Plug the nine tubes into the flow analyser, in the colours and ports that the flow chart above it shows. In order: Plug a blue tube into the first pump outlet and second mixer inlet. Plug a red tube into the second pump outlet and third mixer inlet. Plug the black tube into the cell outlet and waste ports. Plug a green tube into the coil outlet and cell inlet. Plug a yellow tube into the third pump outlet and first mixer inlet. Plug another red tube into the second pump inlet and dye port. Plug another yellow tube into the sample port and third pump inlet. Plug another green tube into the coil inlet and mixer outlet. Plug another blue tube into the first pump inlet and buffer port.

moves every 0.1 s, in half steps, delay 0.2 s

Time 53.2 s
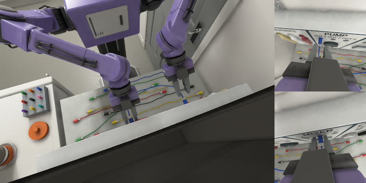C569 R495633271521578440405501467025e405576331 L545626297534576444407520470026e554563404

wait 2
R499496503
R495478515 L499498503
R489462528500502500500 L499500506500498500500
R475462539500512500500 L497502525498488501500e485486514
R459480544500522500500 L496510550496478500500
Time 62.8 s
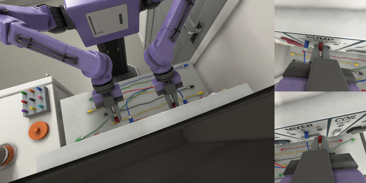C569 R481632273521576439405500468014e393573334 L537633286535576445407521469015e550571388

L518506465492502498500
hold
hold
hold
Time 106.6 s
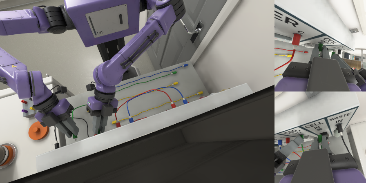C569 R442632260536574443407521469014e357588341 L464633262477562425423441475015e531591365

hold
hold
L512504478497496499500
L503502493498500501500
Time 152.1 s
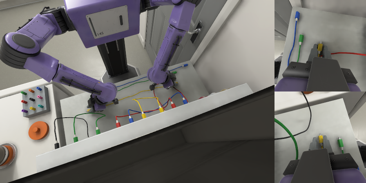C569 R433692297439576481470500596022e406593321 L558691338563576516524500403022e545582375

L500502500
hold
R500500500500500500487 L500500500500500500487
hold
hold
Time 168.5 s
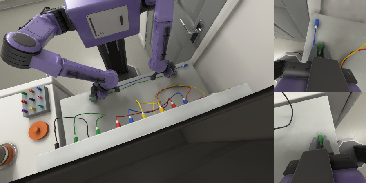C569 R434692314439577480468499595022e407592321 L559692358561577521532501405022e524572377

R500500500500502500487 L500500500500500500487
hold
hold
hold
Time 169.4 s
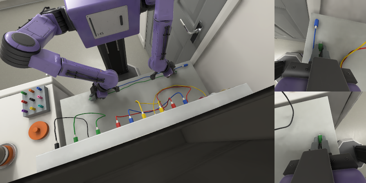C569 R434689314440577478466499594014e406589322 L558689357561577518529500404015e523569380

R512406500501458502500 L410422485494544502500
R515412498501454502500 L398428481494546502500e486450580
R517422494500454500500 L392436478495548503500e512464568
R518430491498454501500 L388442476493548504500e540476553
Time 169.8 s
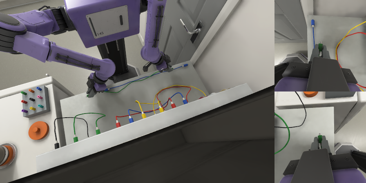C569 R436673314447577465445500584014e401577330 L545675355563578501505497400014e519559394

R518440487498454501500 L386444473493550504500e557488535
R515448483498454501500 L385446471493550504500e563500514
R516458476500454500500 L385448464493550504500e564510497
R514466470500454500500 L385450459493548504500e557518481
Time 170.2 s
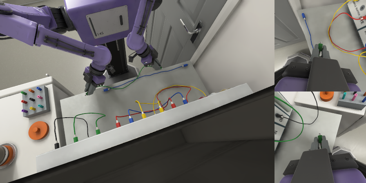C569 R439662312458577452424500565014e394570337 L526665351558579480476493403014e526555401

R514476463500454500500 L386452454493548504500e539520475
R516482457500452500500 L389454447493548504500
R516488447500452500500 L392456438493548504500
R518490439500452500500 L396458426493548504500
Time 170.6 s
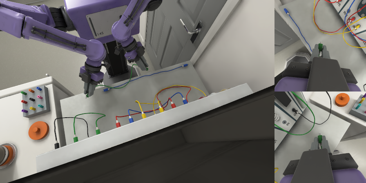C569 R442657306473577442409500542014e386569340 L507657343548579462450489414014e533558398

R520494426500452500500 L405462409493548504500
R523498417500452500500 L420468392493548504500
R526502410499454498500 L443478375495544503500
R527506407499456498500 L463486363495540503500
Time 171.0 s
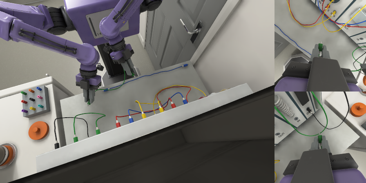C569 R445656295490577437401499515014e378572340 L490650329534578447429485432014e530560394

R525510409499462498500 L488498357495534503500
R524512411500466500500 L505508358495530503500
R525518416500470500500 L522518359495528503500e519550443
R526522422500472500500 L531530365495526503500
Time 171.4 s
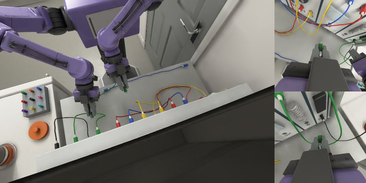C569 R449657279506577437400500491014e375578337 L486649305520577440416482449014e532566385

R527530431499474498500 L536548373495524503500
R529536441499476498500 L536566388496522500500
R531542459499480498500 L529580415496518500500
R534544476500484500500 L521584444496514500500
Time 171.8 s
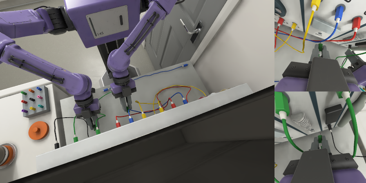C569 R454662267516577438403500475014e376583332 L491655284510576436410480462014e535576375

R543542497500490500500 L512574471498510501500
R548536508e538518474 L508558486
R538524512 L504536495
hold
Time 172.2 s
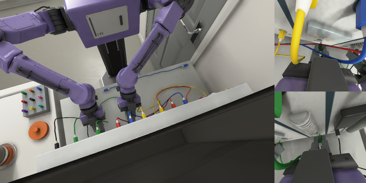C569 R461669264520577440405500468014e382586327 L493667276505575434407479469014e536585369

L503508498
hold
hold
hold
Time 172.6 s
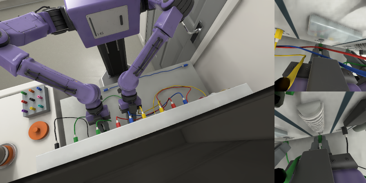C569 R463671265520577440405500468014e384588326 L494670276505575434407479469014e536586368

hold
L500500500
hold
R500500500
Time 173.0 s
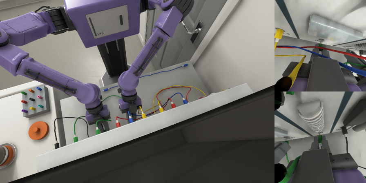C569 R463671265520577440405500468014e384587326 L494670276505575434407479469014e536586368

hold
L501500497
L500502493
L501502487500498500500
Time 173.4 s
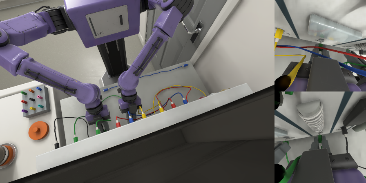C569 R463671265520577440405500468014e384588326 L494670276505575434407479469014e536586368

L504502481
L510500475497498499500
L513500468496500500500
L518502461494498499500
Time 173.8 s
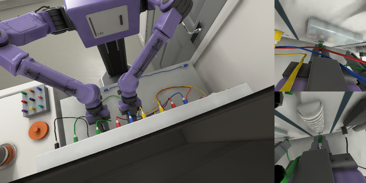C569 R463671265520577440405500468014e384588326 L494670273506575434408479468014e535588367

L521502451492498498500
L522502453
hold
hold
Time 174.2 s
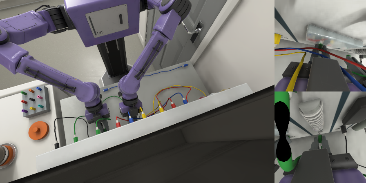C569 R463670266521577439405500468014e384588326 L495670271506575434407479468015e535590366

hold
L517502463
hold
hold
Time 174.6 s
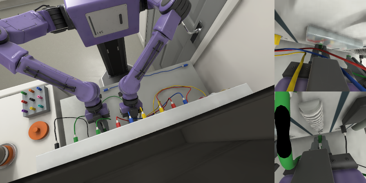C569 R463670266521577439405500468014e384588326 L495670271506575434407479468015e535590366

hold
L511500479497498499500
L503500493
L500500500498500501500
L498500504
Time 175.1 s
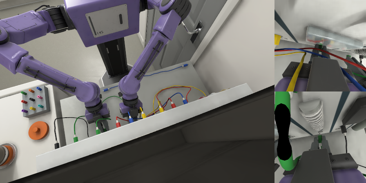C569 R463670266521577439405500468014e384588326 L495670271506575434408479468015e536589366

hold
L498500504500500500511
R499498498
R498498494
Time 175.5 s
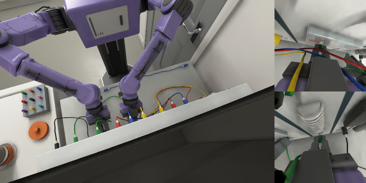C569 R463671265520577440405500468014e384588325 L495670271505575434408478468020e536588367

R500498488 L501498502
R503500482
R507500474
R510500468497500499500 L499498503
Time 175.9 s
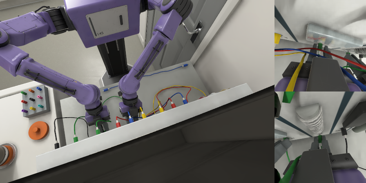C569 R463671263520577440405500468014e384588325 L495670272505575434408479468025e536588367

R510502460494500499500 L497490514
R511502453492500498500 L497480525
R509502454 L496472535
L496470538
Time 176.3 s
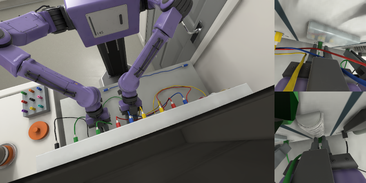C569 R464671261521577440405500467014e386589324 L494668275505574433408478469026e536586368

L496480524
hold
L502504492
hold
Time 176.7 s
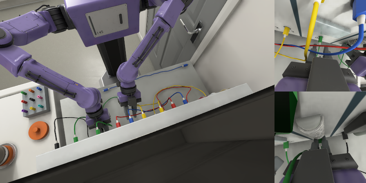C569 R464671261520577440405500467014e387589324 L493663281505574433408478469026e538581372

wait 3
L504510488
L505512485
L505512482
L504512481
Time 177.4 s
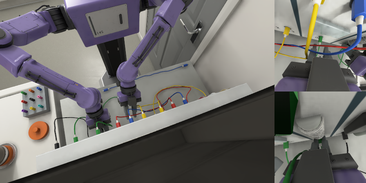C569 R464671261520577440405499467014e387589324 L493663281505574433408478469026e538581372

R509502461
hold
hold
R505500478496500498500
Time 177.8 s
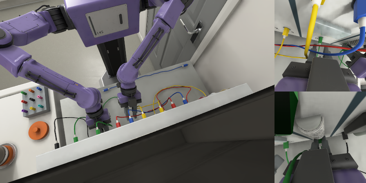C569 R464671261520577440405499467014e387589324 L493664280505574433408479469025e538582371

R502500492499500498500
R501500497500500500500
R501500502
R501500502501500502500
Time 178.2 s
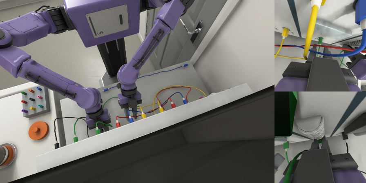C569 R464671261520578440405500467014e386588325 L494665279505575434408479468025e538582371

R501500502500500500511
hold
R501500502500500500500
hold
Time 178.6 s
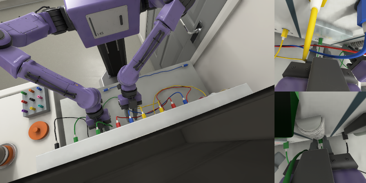C569 R464671261520578440405500467025e386588325 L494665279505575434408479468025e538582371

hold
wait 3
R498496504 L501498502
R495478515500502500500 L500498504500498500500
R489458528500504500500 L499496510500496500500
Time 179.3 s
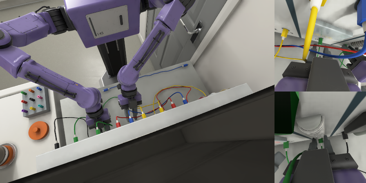C569 R464670261520578440405499467025e386588325 L494665279505575434408479468025e538582371

R489448535500510500500 L494486532502490499500
R487450536500516500500 L488470560502484499500
R493456530500522500500 L481456590503478498500
R498458523500526500497 L479450610503474498497
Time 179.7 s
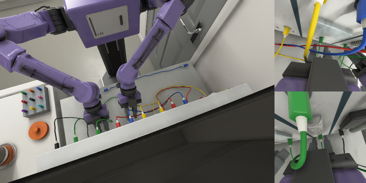C569 R462663266517578439404500472025e383583328 L493663283508575435409479464025e537579373

R499458517500528500500 L482448622505472497500
R501458516500530500500 L489450630506470498500
R497460525500532500500 L503456633506468498500
R496460538501536502500 L516462634506464498500
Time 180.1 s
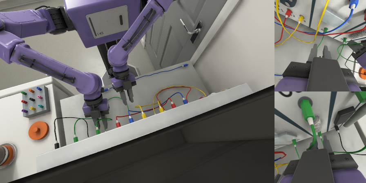C569 R462656269508578437401500488022e386578331 L489654302519576438415481450022e534568383

R490464559501540502500 L541476628507458496500
R483468574498544501500 L560488618507454496500e503466562
R478476589498546501500 L582506604507452496500e511476552
R475484596500548500500 L596516588508450497500e519484542
